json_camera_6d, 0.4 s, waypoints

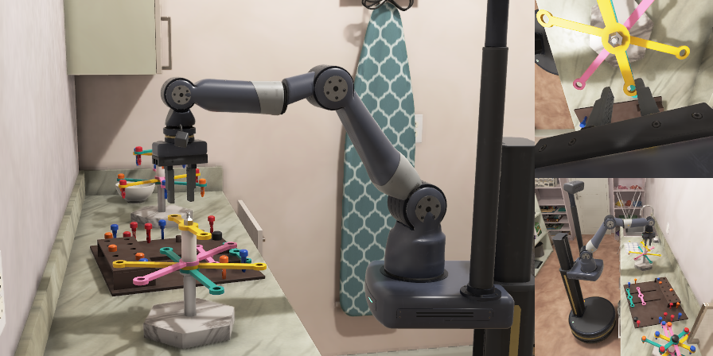R -189 41 1606, 0 98 17, -89 8 -44, 34. Base. Camera 633, 0 -98 -19
{"arm": {"position": [-0.189, 0.041, 1.606], "rotation": [0.450, 0.156, -0.879, -0.893, 0.078, -0.443], "gripper": 0.034}, "base": [0.000, 0.000, 0.000]}

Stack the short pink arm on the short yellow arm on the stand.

{"arm": {"position": [-0.188, 0.022, 1.692], "rotation": [0.438, 0.157, -0.885, -0.899, 0.078, -0.431], "gripper": 0.034}, "base": [0.000, 0.000, 0.000]}
